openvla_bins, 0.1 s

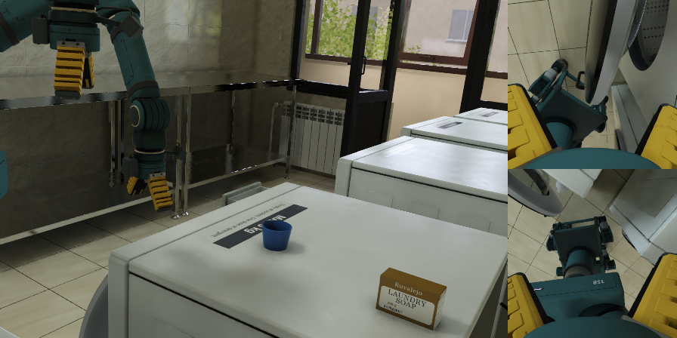R -269 -115 771, -7 96 26, 15 27 -95, 87. L -232 75 1123, -7 96 26, 63 25 -73, 87. Camera 1252, 7 -96 -26

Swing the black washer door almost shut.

128 128 128 128 128 128 254 123 121 129 128 128 128 255
